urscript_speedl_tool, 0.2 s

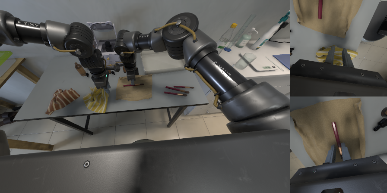R -86 516 443, 0 100 0, -10 0 100, 19. L -217 459 340, -1 100 1, 10 1 -100, 24. Base. Head -5 58. Camera 557, 0 85 53, 100 0 0

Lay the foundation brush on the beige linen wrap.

speedl(in_tool([-0.003, 0.000, -0.012, 0.00, 0.00, 0.00]), a=5) # right
rq_move(211) # right
speedl(in_tool([0.000, 0.000, 0.000, 0.00, 0.00, 0.00]), a=5) # left
rq_move(200) # left
set_base([0.000, 0.000, 0.00])
set_head([0.00, 0.00])
